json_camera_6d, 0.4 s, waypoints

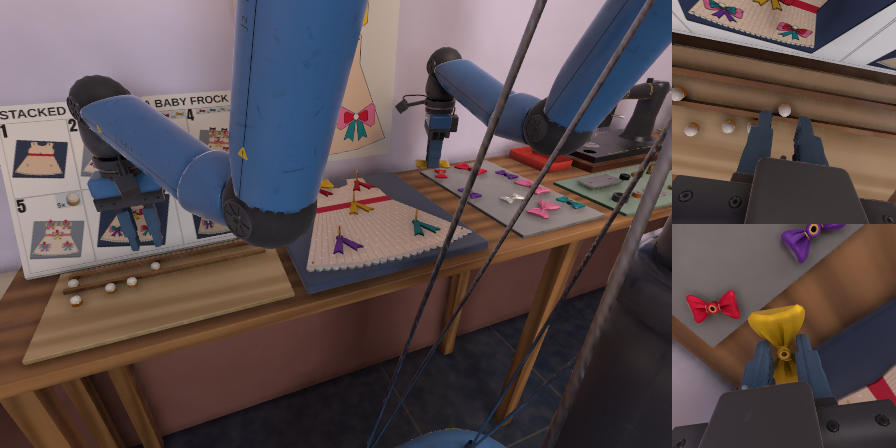R 245 -160 918, 1 87 50, -11 50 -86, 24. L -323 26 615, 1 86 50, 93 -19 30, 24. Base. Camera 389, -1 -87 -50
{"right": {"position": [0.245, -0.160, 0.918], "rotation": [0.994, 0.046, -0.104, -0.113, 0.498, -0.860], "gripper": 0.024}, "left": {"position": [-0.323, 0.026, 0.615], "rotation": [-0.357, -0.465, 0.810, 0.934, -0.189, 0.304], "gripper": 0.024}, "base": [0.000, 0.000, 0.000]}

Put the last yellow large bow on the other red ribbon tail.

{"right": {"position": [0.095, -0.163, 0.920], "rotation": [0.934, -0.182, 0.307, 0.357, 0.466, -0.810], "gripper": 0.000}, "left": {"position": [-0.323, 0.026, 0.615], "rotation": [-0.357, -0.465, 0.810, 0.934, -0.189, 0.303], "gripper": 0.024}, "base": [0.000, 0.000, 0.000]}
